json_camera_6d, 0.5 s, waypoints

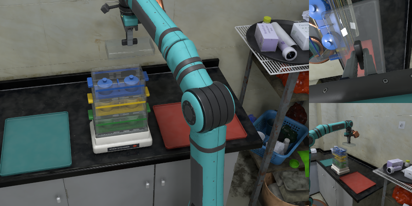R -95 -235 1447, -2 76 65, -22 -64 74, 13. Base. Camera 1893, 2 -76 -65
{"arm": {"position": [-0.095, -0.235, 1.447], "rotation": [-0.975, 0.127, -0.180, -0.219, -0.639, 0.738], "gripper": 0.013}, "base": [0.000, 0.000, 0.000]}

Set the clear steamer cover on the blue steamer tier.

{"arm": {"position": [-0.133, -0.173, 1.361], "rotation": [-0.975, 0.125, -0.183, -0.220, -0.636, 0.740], "gripper": 0.000}, "base": [0.000, 0.000, 0.000]}
